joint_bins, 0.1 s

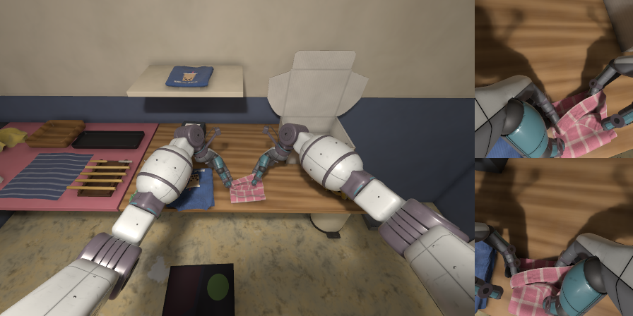R joints 67 26 -53 66 75 -79 45, 751 -71 826, -60 52 -61, 73 3 -68, 27, tips 21 34 153, 30 82 154, 6 82 154. L joints 55 12 -25 69 50 -93 41, 742 37 827, -59 -52 -62, -73 2 68, 27, tips 21 -35 153, 30 -82 154, 6 -82 154. Torso joints 523. Base. Head 0 43. Camera 165 0 1503, 73 0 -68, 0 -100 0

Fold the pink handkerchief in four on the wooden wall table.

130 127 129 124 129 127 125 59 128 128 128 128 128 128 128 128 128 130 128 128 124 128 128 126 58 128 128 128 128 128 128 128 128 128 128 128 128 128 128 128
